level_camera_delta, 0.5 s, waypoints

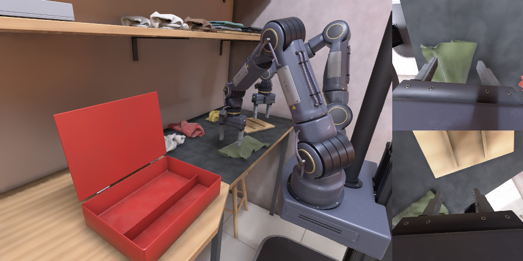R 356 365 1123, 0 100 0, 96 0 29, 63. L 161 404 889, 0 100 0, -76 0 65, 82. Base. Camera 471, 1 38 93, 100 -2 0

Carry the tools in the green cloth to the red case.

R485512478500543500510 L483502485500500500500 B500500500
